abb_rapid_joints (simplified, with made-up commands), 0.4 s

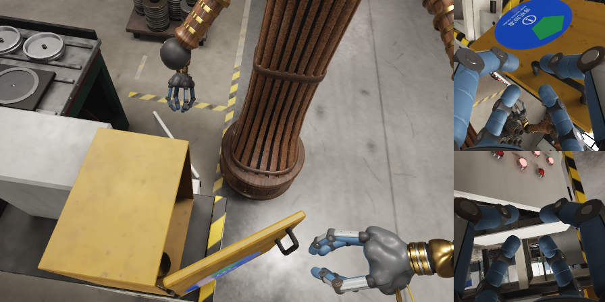R joints 46 47 140 88 146 96 -29, 155 -524 802, 67 5 -74, 60 55 58, 44, tips 0 -32 179, 31 0 178, 0 32 179, -32 0 179. L joints 19 77 -72 46 -69 73 -17, 916 7 1330, 4 -73 -68, 81 -38 45, 44, tips 0 32 179, 32 0 179, 0 -32 179, -32 0 179. Torso joints 631. Camera 1051 -245 2011, -49 0 -87, -14 99 7
T_ROB_R: MoveAbsJ [46.2,47.1,140.1,87.9,145.9,96.4,-29.0], v10, fine, tool0;
T_ROB_R: g_MoveTo 43.9;
T_ROB_R: Set_thumb [0.0,-31.9,178.7];
T_ROB_R: Set_index [31.2,0.0,178.4];
T_ROB_R: Set_middle [0.0,31.7,178.8];
T_ROB_R: Set_ring [-31.7,0.0,178.8];
T_ROB_L: MoveAbsJ [19.3,76.8,-72.2,46.1,-69.0,72.8,-16.6], v10, fine, tool0;
T_ROB_L: g_MoveTo 43.8;
T_ROB_L: Set_thumb [0.0,31.8,178.5];
T_ROB_L: Set_index [31.6,0.0,178.7];
T_ROB_L: Set_middle [0.0,-31.6,178.7];
T_ROB_L: Set_ring [-31.6,0.0,178.7];
Set_torso [631.3];

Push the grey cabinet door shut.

T_ROB_R: MoveAbsJ [45.9,47.5,140.2,88.9,145.8,96.9,-29.2], v150, fine, tool0;
T_ROB_R: g_MoveTo 44.1;
T_ROB_R: Set_thumb [0.0,-31.3,178.8];
T_ROB_R: Set_index [31.4,0.0,178.4];
T_ROB_R: Set_middle [0.0,31.5,178.4];
T_ROB_R: Set_ring [-31.5,0.0,178.4];
T_ROB_L: MoveAbsJ [19.3,77.2,-72.4,46.4,-68.7,72.8,-16.3], v150, fine, tool0;
T_ROB_L: g_MoveTo 44.1;
T_ROB_L: Set_thumb [0.0,32.4,177.9];
T_ROB_L: Set_index [32.0,0.0,178.8];
T_ROB_L: Set_middle [0.0,-32.0,178.8];
T_ROB_L: Set_ring [-32.0,0.0,178.8];
Set_torso [588.4];
